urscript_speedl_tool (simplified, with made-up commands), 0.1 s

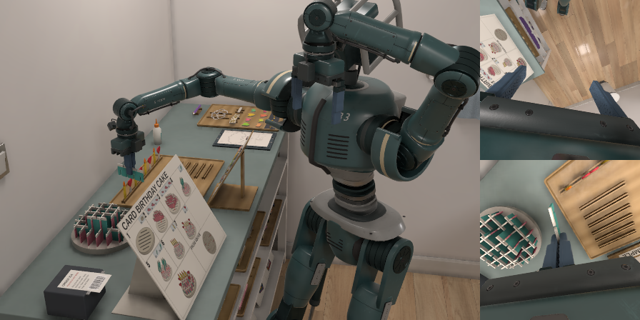R -361 851 1783, 0 100 0, 53 0 85, 2. L 162 461 1260, 0 100 0, 62 0 -79, 110. Base. Camera 1001, 0 42 91, 100 1 0

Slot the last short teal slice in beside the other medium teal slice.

right: speedl(in_tool([0.000, 0.000, 0.000, 0.00, 0.00, 0.00]), a=5)
right: rq_move(255)
left: speedl(in_tool([0.000, 0.000, 0.000, 0.00, 0.00, 0.00]), a=5)
left: rq_move(0)
set_base([-0.001, -0.001, 0.09])
